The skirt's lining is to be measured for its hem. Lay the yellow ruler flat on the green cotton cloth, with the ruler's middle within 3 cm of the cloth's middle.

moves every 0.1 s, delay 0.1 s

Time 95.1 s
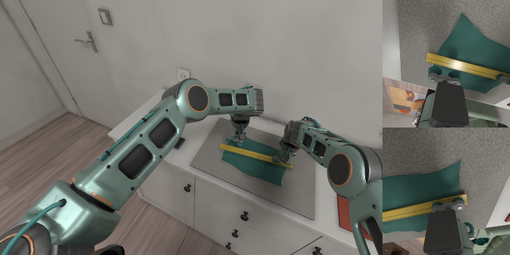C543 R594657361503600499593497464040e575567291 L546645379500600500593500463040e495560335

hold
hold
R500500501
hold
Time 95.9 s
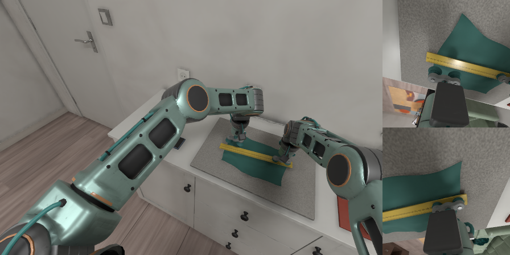C543 R594657361503600499593497464040e575567291 L546645379500600500593500463040e495560335

L501512500
L501523500
L500526501
L500522501
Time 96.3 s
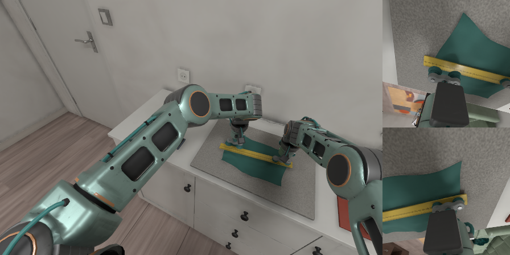C543 R594657361503600499593497464040e575567291 L546651380500600500593500464040e496564336

L500517500
L500513499
L500511500
L500510500
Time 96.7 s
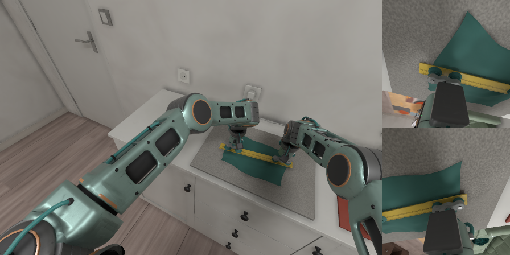C543 R594657361503600499593497464040e575567291 L546658380500600500593500463040e497569335

L500509500
R501500500 L500509500
R503500499
R506500498500499500500
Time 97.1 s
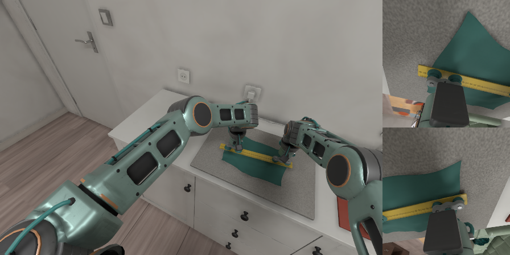C543 R594657361503600499593497464040e576568292 L547660380500600500593500463040e498571336

R509500498500494500500
R510500498500488500500
R509500498500484499500
R508500498500486499500
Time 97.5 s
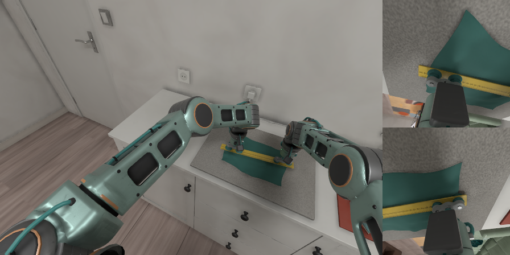C543 R596657361503600500596497474040e576567291 L548660380500600500593500463040e498571335

R506501498500498500500
R506501498499510501500
R507500499500517501500
R507501500500520501500
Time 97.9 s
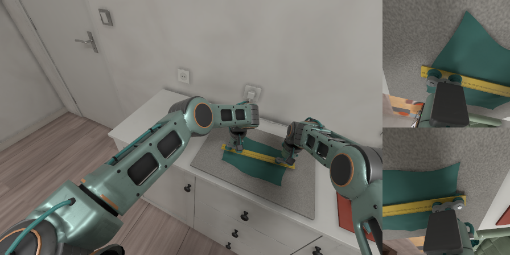C543 R597657360504600499596496472040e577567291 L547660380500600500593500463040e498571335

R506501500500521500500
R506501500500519500500
R506500500500507500500
R506500500500495500500
